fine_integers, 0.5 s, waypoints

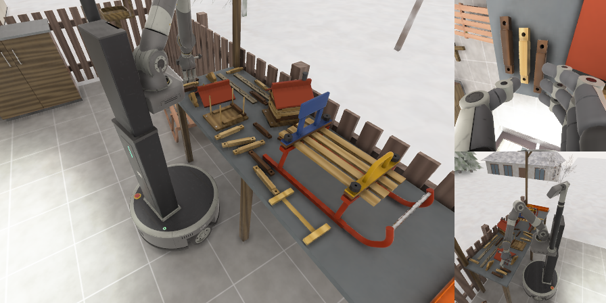R 423 295 104, 9 31 -95, -25 -91 -32, 34, tips 0 -29 175, 30 29 177, 0 28 178, -30 28 177. Base. Camera -408 -986 867, 49 53 -69, 72 -69 -2
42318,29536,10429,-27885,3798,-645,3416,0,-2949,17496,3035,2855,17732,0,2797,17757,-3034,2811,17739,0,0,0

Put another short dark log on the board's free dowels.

42213,29552,3631,-27882,3792,-649,2829,0,-2910,17583,3034,2605,17808,0,2657,17834,-3034,2659,17816,1,0,0
